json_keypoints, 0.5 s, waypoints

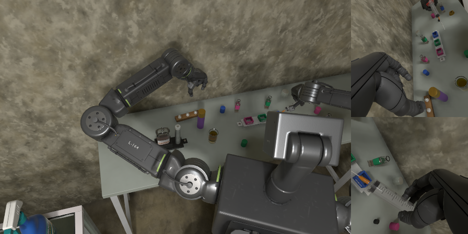R 606 -136 1046, 21 -39 -90, 88 47 0, 15, tips 12 25 104, 20 52 105, 5 53 105, -9 36 47, -18 35 43. L 440 272 1167, 0 0 -100, -80 61 0, 27, tips 13 -12 105, 12 -66 105, 5 -37 63, -8 -34 56, -18 -33 51. Base. Camera -278 166 1902, 61 16 -78, 25 -97 0
{"right": {"points": [581.0, -89.4, 1153.6, 590.6, -144.5, 1046.0, 621.8, -128.1, 1046.1], "thumb": [11.9, 24.6, 104.3], "index": [20.2, 51.6, 105.5], "middle": [5.1, 53.1, 104.9], "ring": [-8.9, 36.1, 47.0], "little": [-18.3, 34.7, 42.9]}, "left": {"points": [440.3, 272.0, 1287.3, 421.2, 286.7, 1167.3, 458.9, 258.0, 1167.2], "thumb": [13.1, -11.5, 104.7], "index": [12.4, -66.3, 105.5], "middle": [5.1, -36.7, 62.8], "ring": [-8.3, -33.9, 55.9], "little": [-18.0, -32.9, 50.5]}, "base": [0.0, 0.0, 0.000]}

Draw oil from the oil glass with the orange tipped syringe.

{"right": {"points": [476.5, 16.9, 1155.1, 546.5, -29.9, 1069.0, 555.9, -11.5, 1069.1], "thumb": [15.6, 48.7, 95.2], "index": [17.2, 35.6, 99.5], "middle": [5.1, 45.1, 101.9], "ring": [-9.1, 36.4, 46.9], "little": [-18.0, 34.7, 42.9]}, "left": {"points": [438.3, 244.0, 1296.9, 421.7, 261.8, 1177.0, 454.2, 226.5, 1176.9], "thumb": [13.0, -11.6, 104.7], "index": [12.2, -66.4, 105.5], "middle": [5.1, -36.8, 63.2], "ring": [-7.6, -34.0, 55.5], "little": [-17.9, -32.9, 50.9]}}
